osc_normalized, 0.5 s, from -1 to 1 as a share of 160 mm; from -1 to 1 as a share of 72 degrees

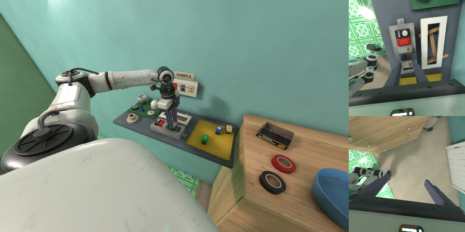R 307 -523 1064, 0 0 -100, 0 -100 0, 128. L 397 449 927, 10 -7 -99, 88 47 6, 39. Base. Head 53 38. Camera 122 69 1343, 47 63 -62, 80 -60 0

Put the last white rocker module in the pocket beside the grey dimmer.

[0.000, 0.000, 0.000, 0.000, 0.000, 0.000, -1.00, 0.033, -0.015, -0.044, 0.053, 0.074, 0.000, 0.54, 0.000, 0.000, 0.000, 0.000, 0.000]
